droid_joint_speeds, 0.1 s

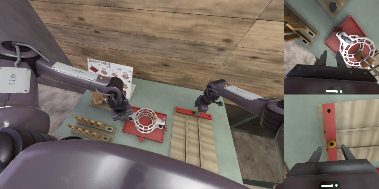R joints 76 29 -115 50 -57 10 27, 576 -294 85, 0 0 -100, -100 -1 0, 66. L joints 96 49 -124 126 -62 -14 22, 332 187 189, 0 -1 -100, 63 -77 1, 30. Torso joints 857. Base. Camera 127 18 792, 56 15 -82, 26 -97 0

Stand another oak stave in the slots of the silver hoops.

[-0.21, -0.19, -0.05, -0.35, 0.16, 0.08, -0.07, 0.40, -0.76, 0.93, 0.38, -0.14, -0.09, -0.42, 0.13, 0.73, 0.096, 0.000, 0.000, 0.00]
